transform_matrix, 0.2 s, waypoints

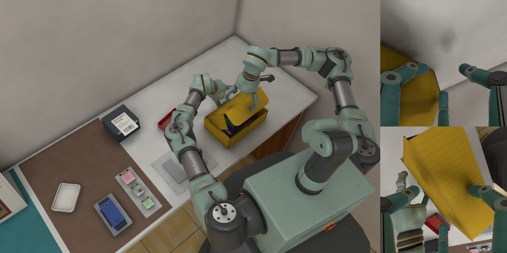R 496 -143 193, 12 2 -99, -68 73 -6, 89, tips 0 -52 147, 46 27 147, -46 26 147. L 627 -166 61, 14 -63 -77, 98 22 0, 58, tips 0 37 147, 32 -18 146, -32 -19 146. Base. Camera -135 411 1195, 50 -26 -83, -45 -89 0
right matrix: -0.720 -0.683 0.120 0.496 -0.686 0.727 0.025 -0.143 -0.104 -0.065 -0.992 0.193; gripper: 0.089; thumb: 0.000 -0.052 0.147; index: 0.046 0.027 0.147; middle: -0.046 0.026 0.147
left matrix: -0.167 0.976 0.138 0.627 0.749 0.217 -0.626 -0.166 -0.641 -0.001 -0.768 0.061; gripper: 0.058; thumb: 0.000 0.037 0.147; index: 0.032 -0.018 0.146; middle: -0.032 -0.019 0.146
base: 0.000 0.000 0.000

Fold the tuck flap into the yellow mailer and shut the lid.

right matrix: -0.727 -0.669 0.153 0.499 -0.674 0.739 0.027 -0.143 -0.131 -0.083 -0.988 0.131
left matrix: -0.163 0.977 0.139 0.627 0.750 0.214 -0.626 -0.166 -0.641 0.002 -0.768 0.061; thumb: 0.000 0.035 0.146; middle: -0.032 -0.018 0.147
